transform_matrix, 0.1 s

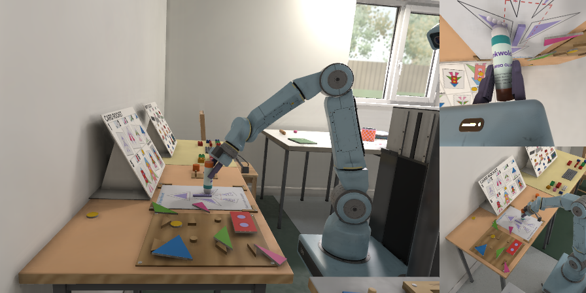R 532 -58 70, 56 18 -81, -36 93 -4, 29. Base. Camera 571 870 349, -7 -98 -19, -100 6 6
matrix: -0.742 -0.364 0.563 0.532 -0.317 0.930 0.184 -0.058 -0.591 -0.042 -0.805 0.070; gripper: 0.029
base: 0.000 0.000 0.000

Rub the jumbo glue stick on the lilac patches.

matrix: -0.745 -0.365 0.559 0.526 -0.317 0.930 0.185 -0.061 -0.588 -0.039 -0.808 0.068; gripper: 0.000
